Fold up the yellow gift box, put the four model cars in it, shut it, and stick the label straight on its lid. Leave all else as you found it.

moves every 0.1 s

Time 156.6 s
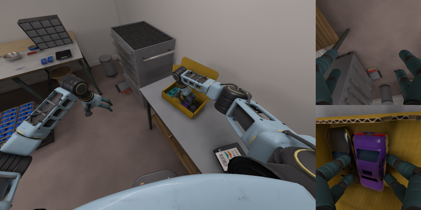C553 R553643369536592484439536571053t519466631i519535631m481535631r481466631e570574312 L419624338497598519401500483095t518556631i519444631m481444631r481556631e393584258 E488553

R492470509519496518500
R494462507517497516500t500499500
R499458501510497511500
R516467483504491506500r500499500
R535480465501483503500e557487470
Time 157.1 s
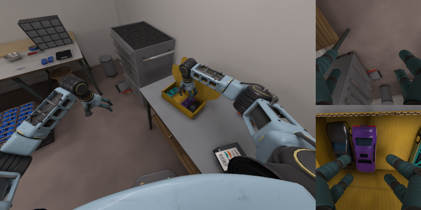C553 R551629371520598503431512571054t519465631i519535631m481535631r481466631e587571308 L418624338497598519401500483095t518556631i519444631m481444631r481556631e393584258 E488553

R550490450501476502500e570485455
R558494443501473503500e571478445
R560496441500472503500e565473438
R561497443500472502500e556465435
R565499451500472502500
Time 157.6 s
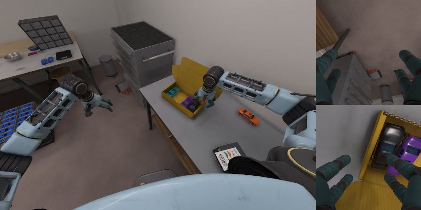C553 R572627351514598512410507543054t519465631i519535631m481535631r481465631e614562287 L418624339497598519401500483095t518556631i519444631m481444631r481556631e392584258 E488553

R570500460500471502500
R576502472500471503500
R579502482500471503500
R581503489501472502500
R581504493501473502500
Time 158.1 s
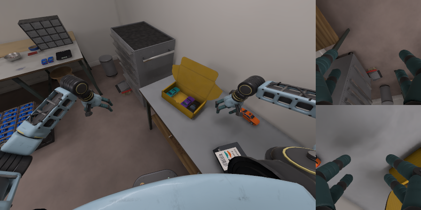C553 R602628340504599516400504504054t519465631i519535631m481535631r481465631e625546264 L418623339497598519401500483095t518556631i519444631m481444631r481556631e392584258 E488553

R582504495502473502500
R582504495502473502500
R582503494502472501500
R581503494502472501500
R581504495502472501500
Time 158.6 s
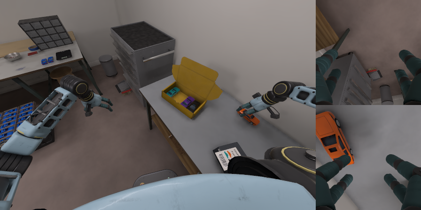C553 R634630338494598517406500467054t519465631i519535631m481535631r481465631e625544260 L418623339497598519401500483095t518556631i519444631m481444631r481556631e392584258 E488553

R576503495502473501500
R555502496502480501500
hold
R510500498
hold
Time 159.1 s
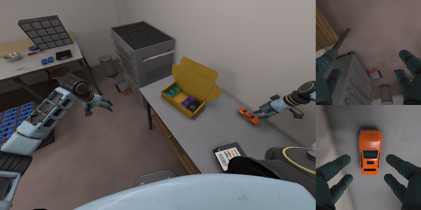C553 R655631337487598517417499445054t519465631i519535631m481535631r481465631e624550266 L418624339497598519401500483095t518556631i519444631m481444631r481556631e392584258 E488553

hold
hold
R494510503500501499500t500494500i500506500m500506500r500494500
R489521506500502500500
R487528508
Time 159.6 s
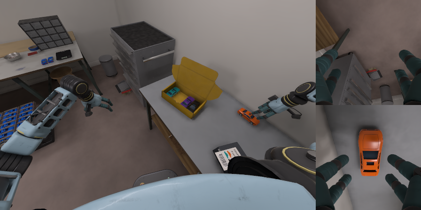C553 R654634338488598517416500445062t519461631i519539631m481539631r481461631e624551268 L418624339497598519401500483095t518556631i519444631m481444631r481556631e392584258 E488553

R490530507
R494528504
R497526502
R498522500
R499517499
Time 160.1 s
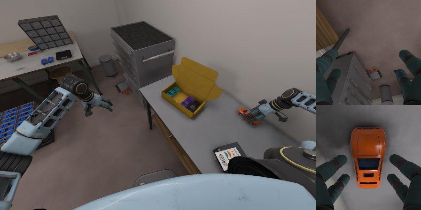C553 R651645340488598517416499446065t519459631i519541631m481541631r481459631e622556273 L418624339497598519401500483095t518556631i519444631m481444631r481556631e392584258 E488553

R499510499
R499505498
hold
hold
R500499499
hold
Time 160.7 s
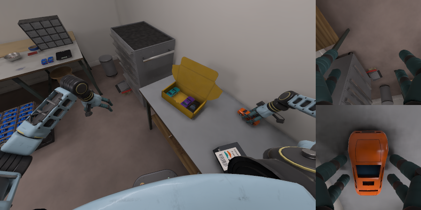C553 R651648340488598517416499446065t519459631i519541631m481541631r481459631e621558274 L418624339497598519401500483095t518556631i519444631m481444631r481556631e392584258 E488553

hold
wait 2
Rt500507500i500494500m500494500r500506500
Rt500513500i500488500m500488500r500513500
Rt500513500i500488500m500488500
Rt500502500i500497500m500497500r500503500
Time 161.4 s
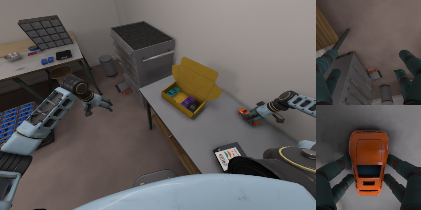C553 R651648340488598517416499446046t519470631i519532631m481531631r481469631e621558274 L418624339497598519401500483095t518556631i519444631m481444631r481556631e392584258 E488553

Rt500507499i500487498m500487498r500512498
Rt500516496i500475493m500475493r500524493
Rt500521494i500467489m500467489r500532489
Ri500469489m500469489
hold
Ri500469489
R499499499500500499500
hold
R499498499
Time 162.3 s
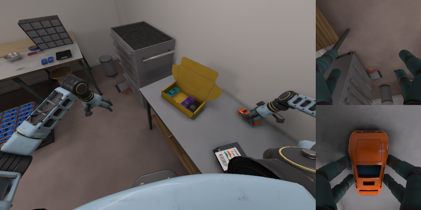C553 R651648340489598517416500446044t519471630i519531631m481530631r481470631e621558274 L418624339497598519401500483095t518556631i519444631m481444631r481556631e392584258 E488553

R499492499
R499484499
R499472499
R495463498500501500500
R475465495500508500500
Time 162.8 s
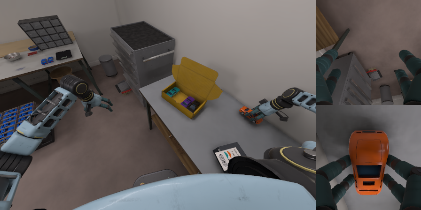C553 R651641340489598517416500446044t519471630i519531631m481530631r481470631e622554270 L418624339497598519401500483095t518556631i519444631m481444631r481556631e392584258 E488553

R451472491500515500500
R430480488500520501500e507473465
R421484486500523501500
R417486486501524501500
R417486486500524501500
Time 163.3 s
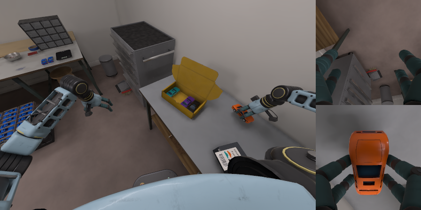C553 R627633337495598520405501470044t519471630i519531631m481530631r481470631e625543258 L418623339497598519401500483095t518556631i519444631m481444631r481556631e392584258 E488553

R417486486500524501500
R417486487500524502500
R417487491500524501500
R418488498500525501500
R422491513500525501500
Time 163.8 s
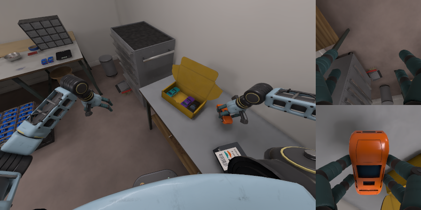C553 R595628333502598520400501503044t519471630i519531631m481530631r481470631e625542259 L418623339497598519401500483095t518556631i519444631m481444631r481556631e392584259 E488553

R427493529501526501500
R433496543501526501500
R437498552501525501500e466551571
R440498556501525500500e456544571
R441498558501524500500
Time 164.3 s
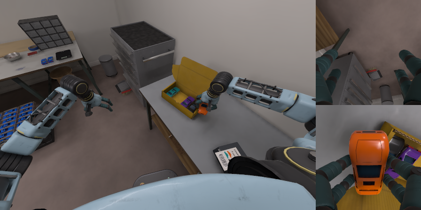C553 R568627349508598519407500538044t519471630i519531631m481530631r481470631e616561284 L418624339497598519401500483095t518556631i519444631m481444631r481556631e392584258 E488553

R442498558501524500500
R442499558501524500500
R442499559501524500500
R445499555501522500500
R460498539502516500500
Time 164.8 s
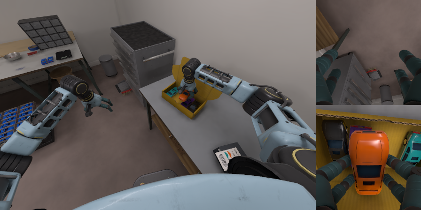C553 R546627373513598514425501566044t519471630i519531631m481530631r481470631e589571307 L418624338497598519401500483095t518556631i519444631m481444631r481556631e393584258 E488553

hold
R493499506
R500499501
R502500500501500500500
hold
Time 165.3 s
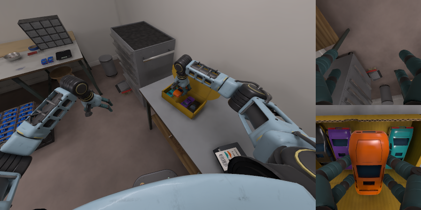C553 R540626378515598515431500572044t519471630i519531631m481530631r481470631e581571311 L418624338497598519401500483095t518556631i519444631m481444631r481556631e392584258 E488553

hold
R502509501
R504520502
R505530502500499500500
R504534501
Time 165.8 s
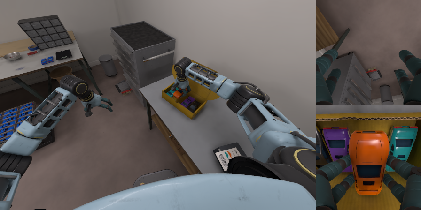C553 R541632379515598514430500572044t519471630i519531631m481530631r481470631e580573311 L418624338497598519401500483095t518556631i519444631m481444631r481556631e393584258 E488553

R502534500
R501531500
R500526499
R500521498
R500516498e494503501
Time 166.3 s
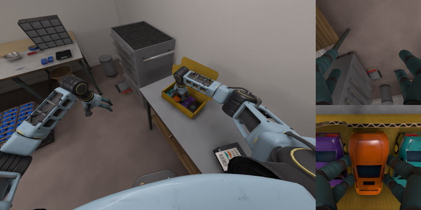C553 R541644380515598514430500571044t519471630i519531631m481530631r481470631e577577310 L418624338497598519401500483095t518556631i519444631m481444631r481556631e393584258 E488553

R501511498
R500506499
hold
hold
hold
